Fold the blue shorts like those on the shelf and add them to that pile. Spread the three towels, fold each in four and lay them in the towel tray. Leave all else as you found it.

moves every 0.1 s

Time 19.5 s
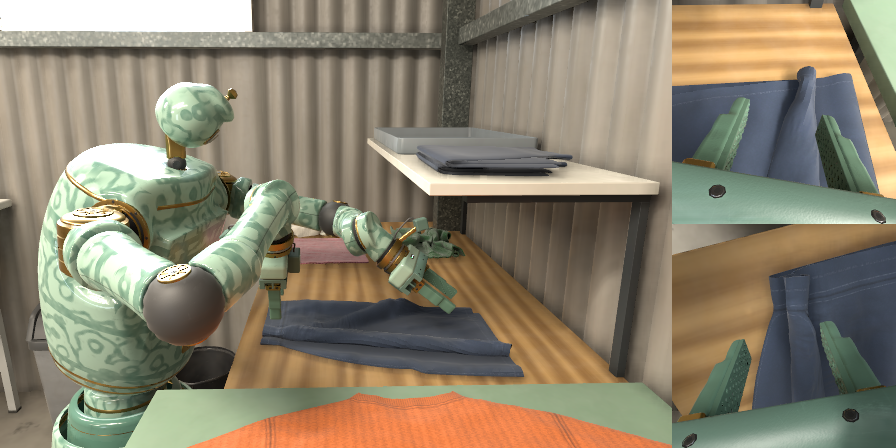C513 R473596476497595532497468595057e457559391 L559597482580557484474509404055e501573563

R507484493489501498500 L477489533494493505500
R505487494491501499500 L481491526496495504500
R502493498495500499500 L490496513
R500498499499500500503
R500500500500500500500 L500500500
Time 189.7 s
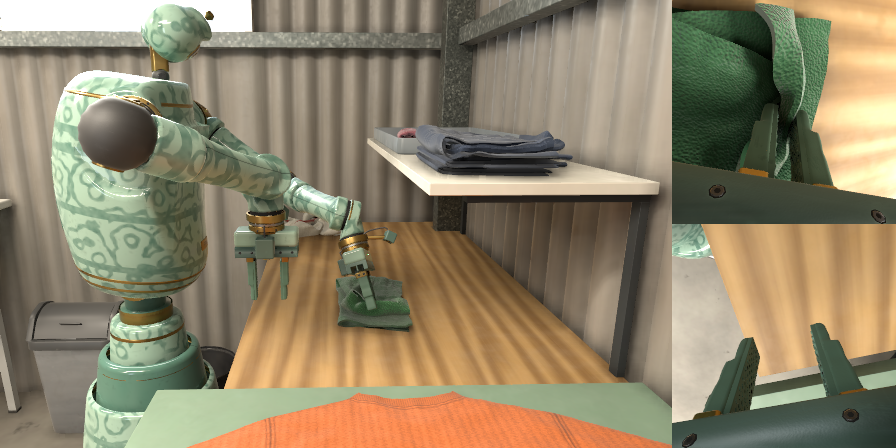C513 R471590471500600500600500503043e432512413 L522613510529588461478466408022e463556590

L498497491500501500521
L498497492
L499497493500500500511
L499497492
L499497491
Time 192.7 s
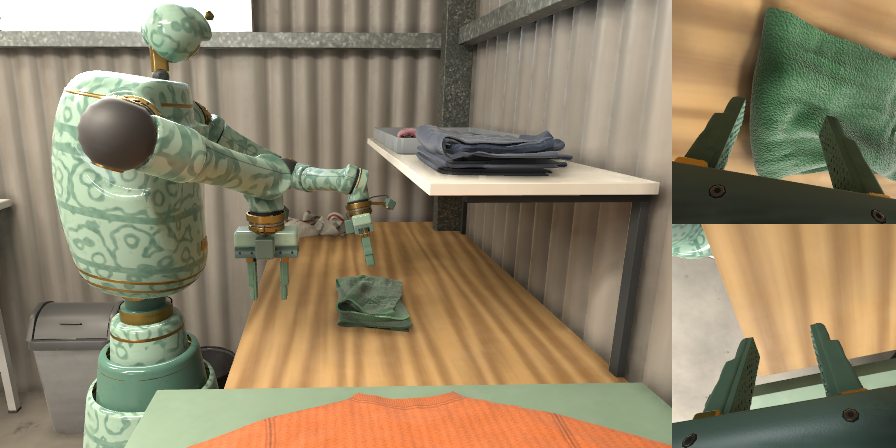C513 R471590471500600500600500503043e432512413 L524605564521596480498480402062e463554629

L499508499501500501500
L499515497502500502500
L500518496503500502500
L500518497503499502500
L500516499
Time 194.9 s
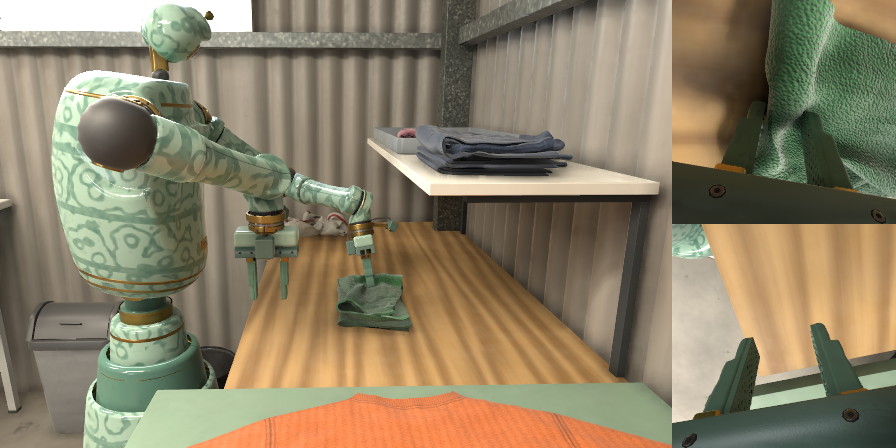C513 R470590471500600500600500503043e432512413 L524618560518595475498475403031e461559623

L500501496494501500493
L500501496494501500500
L499501496493501500490
L499501496492502500490
L500501496491502500491
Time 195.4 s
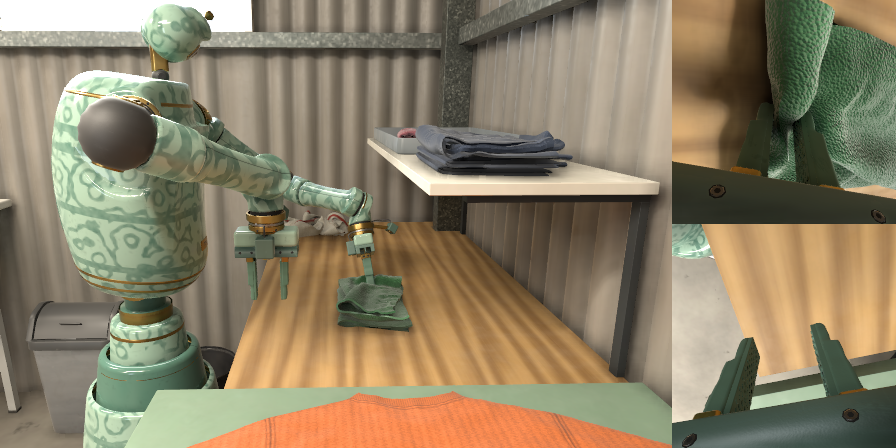C513 R470590471500600500600500503043e432512413 L524618558517591462495462408014e459561625

L500501498494501500491
L499502499498500500493
L499503499500500500493
L499504500500500501494
L499504500500500501494
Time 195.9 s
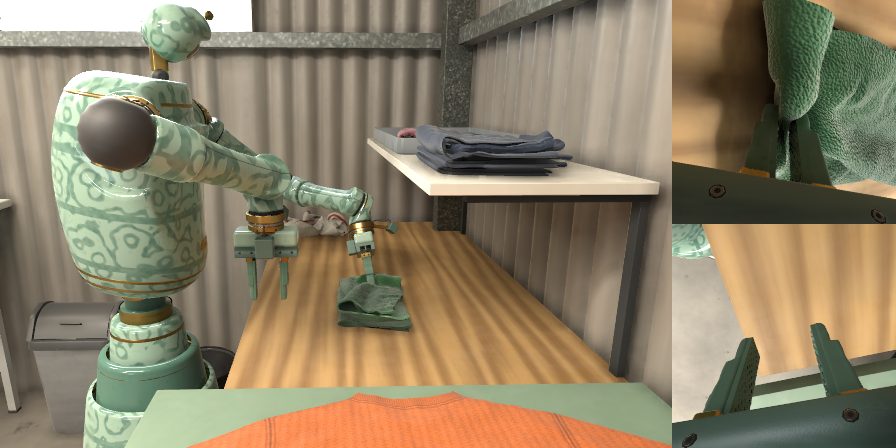C513 R470590471500600500600500503043e432512413 L524617558517589458495458409011e458562626

L499504500501500500495
hold
L498504500500500501500
hold
hold
hold
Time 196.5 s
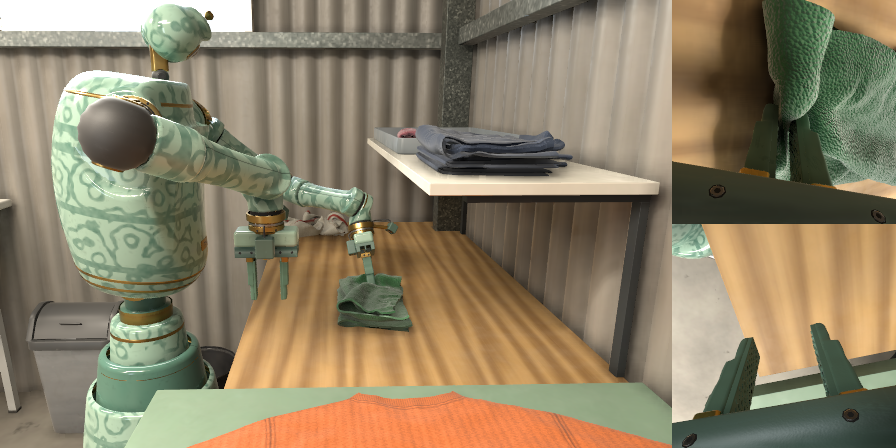C513 R470590471500600500600500503043e432512413 L524617558517589458495458409011e458562626

L495494502501500500500
L492483504502500499500
L492478505502500498500
L492474504500500498500
L489470505500499498500
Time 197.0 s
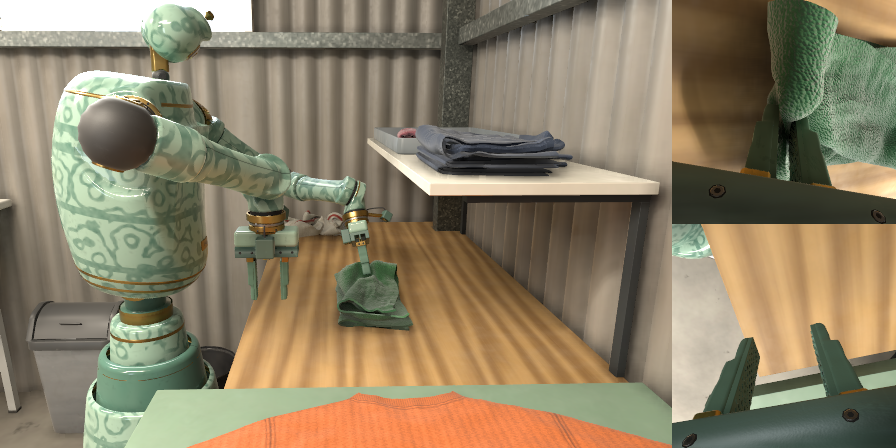C513 R471590471500600500600500503043e432512413 L522610559520589460494460408010e458560632

L486467506500498499500
L484466506499497499500
L484466505499497499500
L484466505499497499500
L485466506499496499500
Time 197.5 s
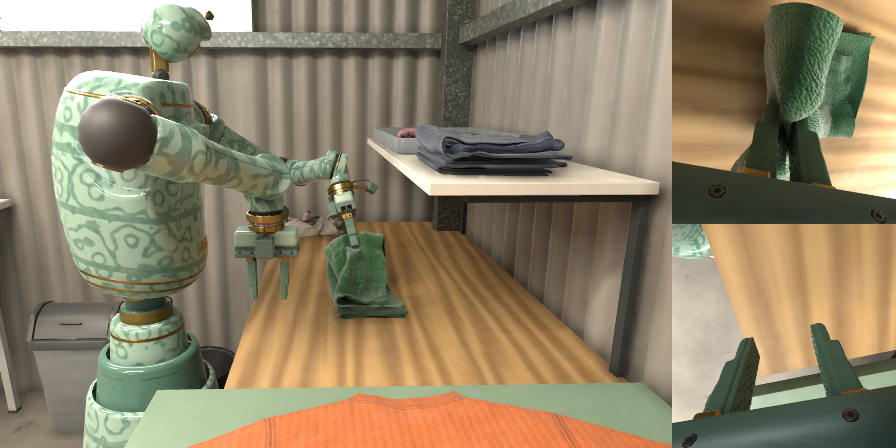C513 R471590471500600500600500503043e432512413 L513590562525588460498459409010e457553642

L487467509499492500500
L491468511498488501500e500487512
L492468512498487501500e500486511
L492468513499486501500
L493469513499486502500
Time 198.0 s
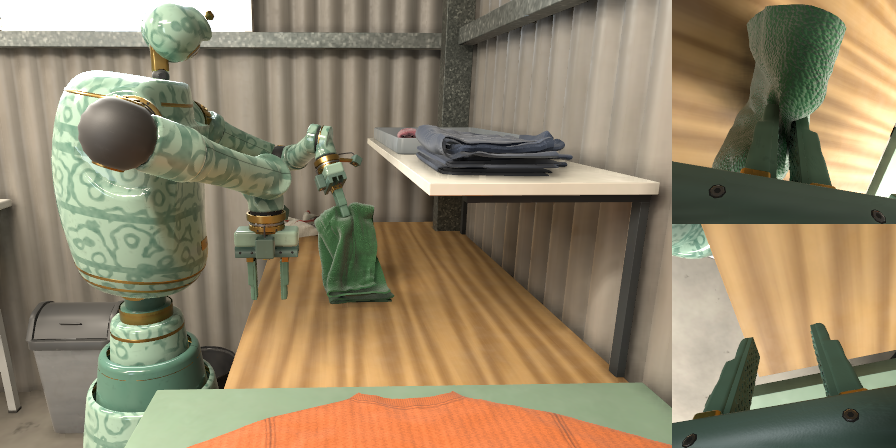C513 R471590471500600500600500503043e432512413 L508574567532587463514457411010e456545650

L493470513499486501500
L492469513499486501500
L492470513498486501500
L495475511497486500500
L498480509497485499500
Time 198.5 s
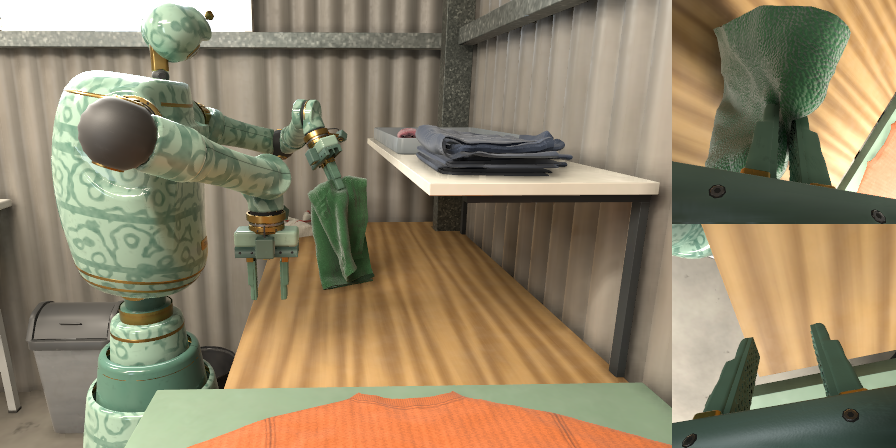C513 R470590471500600500600500503043e432512413 L504556575541586470539454420010e457533655

L499483508496485499500
L499483509496485498500
L499483510496485498500
L499483510496484498500
L499483509496484498500
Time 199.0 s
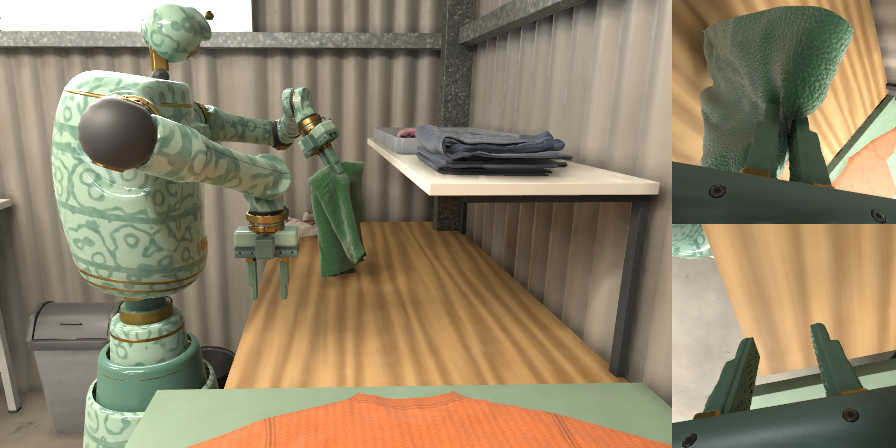C513 R471590471500600500600500503043e432512413 L504547580552582478558447438010e456526658

L499483509496485498500
L498483509496485498500
L498483510496485498500
L498483510496484498500
L499483510496484498500e501485500
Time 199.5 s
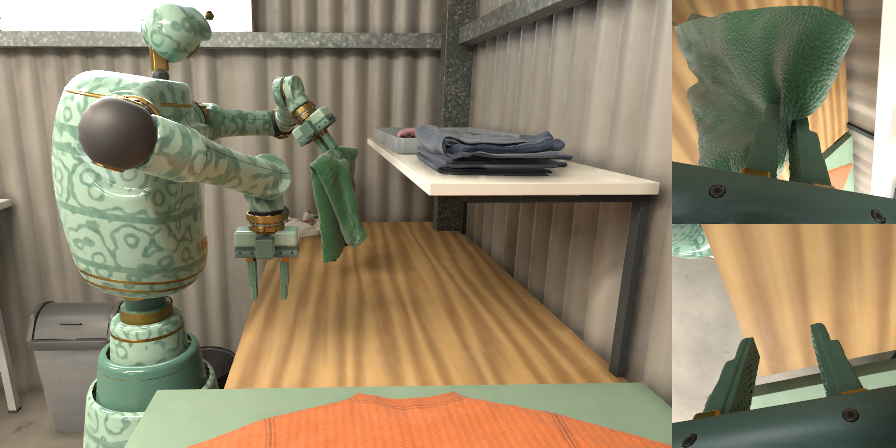C513 R471590471500600500600500503043e432512413 L503538585560579488570440461010e456517660

L500483510495485498500
L501484511494486497500
L501484512493485495500
L501485511493485495500
L502485511493485495500
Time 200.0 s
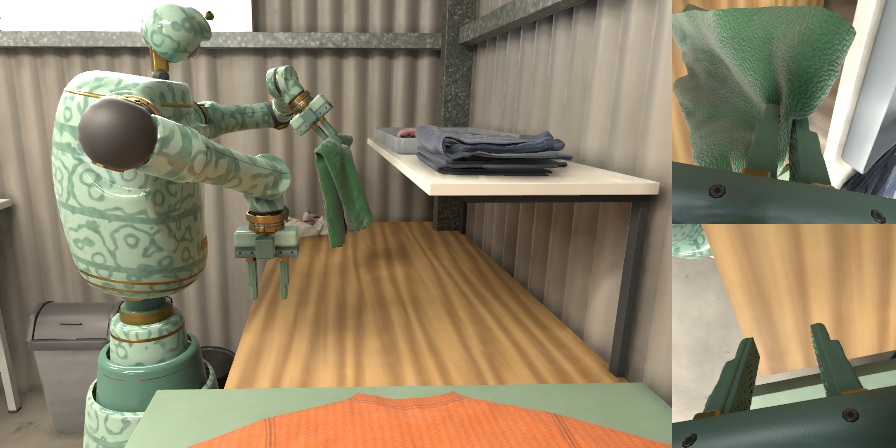C513 R471590471500600500600500503043e432512413 L503530591567574496573433486010e454510661

L501486510494486496500
L500491507496492497500
hold
hold
L500499500500499500500
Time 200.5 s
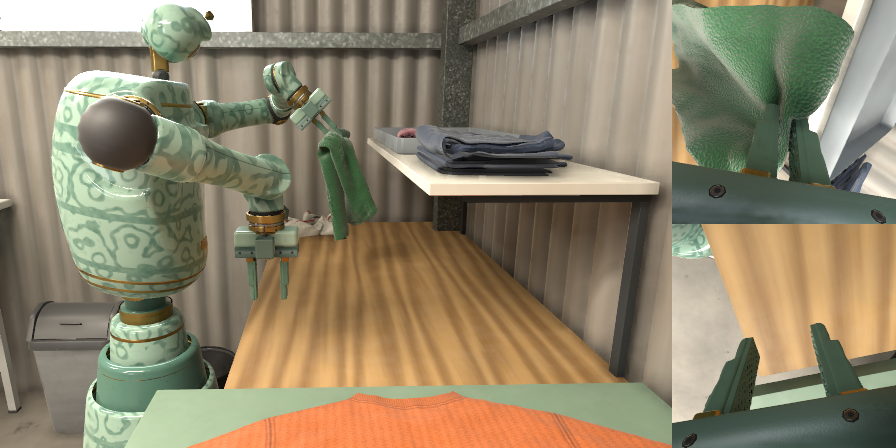C513 R471590471500600500600500503043e432512413 L504525594571571501571429501010e453507662

hold
hold
hold
hold
hold
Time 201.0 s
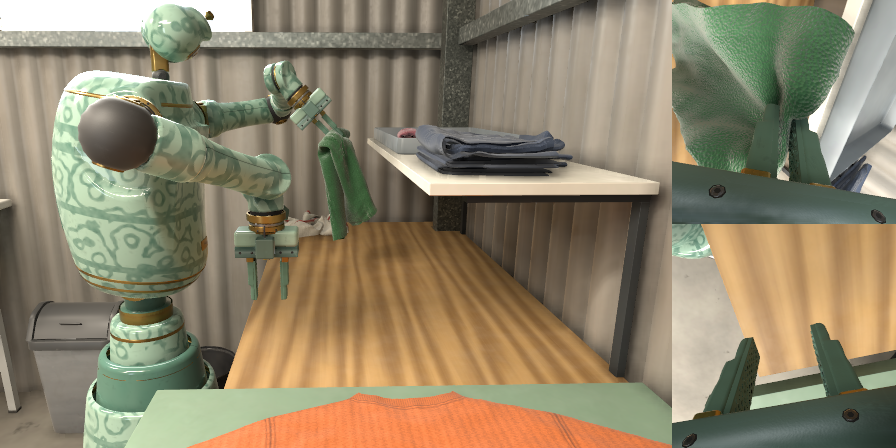C513 R471590471500600500600500503043e432512413 L504525594571571502571429502010e453507662

hold
hold
hold
hold
L501480503499500497500
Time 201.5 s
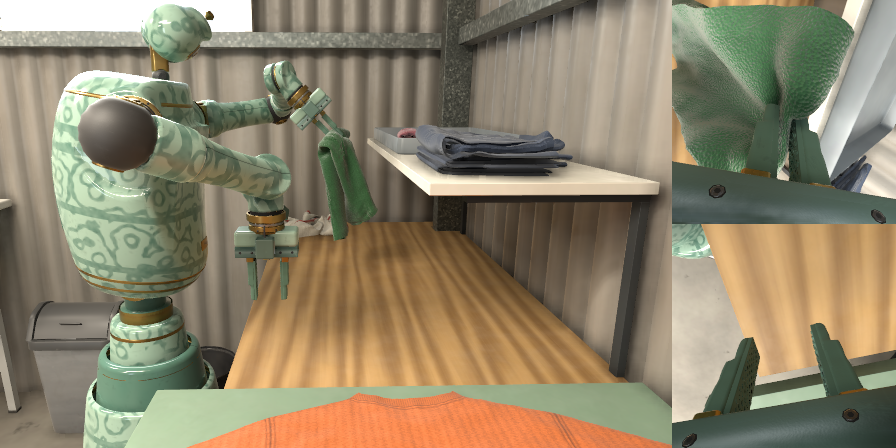C513 R471590471500600500600500503043e432512413 L504524594571570502570429501010e453507662

L503461507499500495500
L503454509500499494500
L504454509500499494500
L504454508500500494500e498487499
L504454508500500493500e497487499
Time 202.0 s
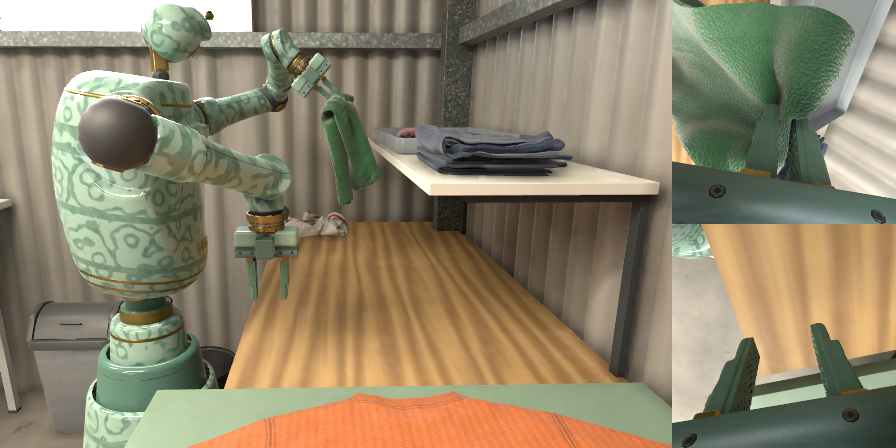C513 R471590471500600500600500503043e432512413 L506502599577564501564423502010e451497662

L504455509500499493500e497485498
L504454509500499493500
L504456508500500494500
L505459508500500495500
L505460508500500495500
